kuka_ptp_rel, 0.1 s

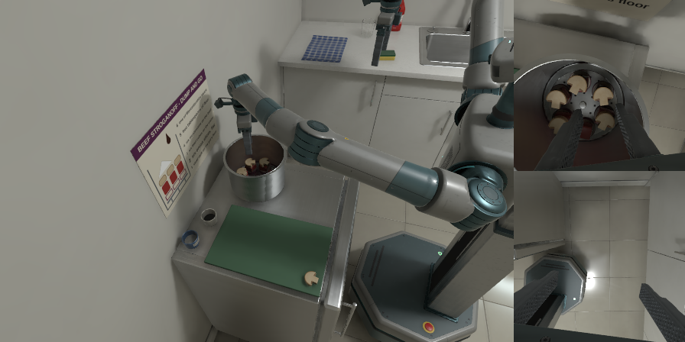R joints -15 131 39 109 -47 92 -140, 450 -356 342, 0 0 -100, 0 -100 0, 128. L joints 108 13 -111 48 -66 90 61, 783 154 161, 0 0 -100, 48 -87 0, 52. Torso joints 621. Base. Camera 283 869 939, 38 -57 -73, -88 -47 -9

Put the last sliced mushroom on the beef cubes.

R: PTP_REL {A1 -0.01, A2 0.05, A3 0.02, A4 0.01, A5 0.03, A6 -0.01, A7 0.04}
L: PTP_REL {A1 1.63, A2 3.37, A3 0.21, A4 5.61, A5 -0.14, A6 -0.13, A7 0.65}
L: GRIP(56.0)
